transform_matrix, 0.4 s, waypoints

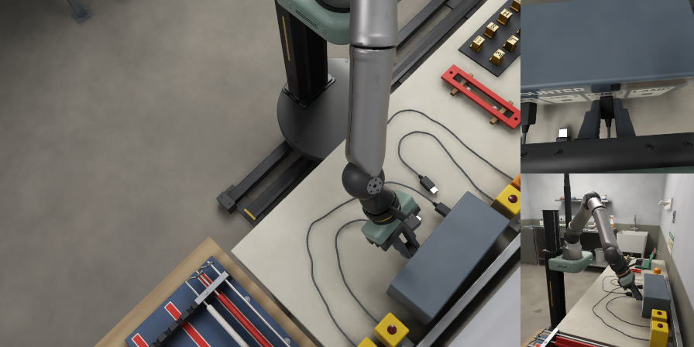R 584 -386 44, 57 4 -82, 7 -100 0, 17. Camera 681 -697 1204, -35 17 -92, 68 72 -13
matrix: 0.817 0.072 0.573 0.584 0.060 -0.997 0.039 -0.386 0.574 0.003 -0.819 0.044; gripper: 0.017

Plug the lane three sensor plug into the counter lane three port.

matrix: 0.817 0.072 0.572 0.584 0.060 -0.997 0.039 -0.386 0.574 0.003 -0.819 0.044; gripper: 0.042
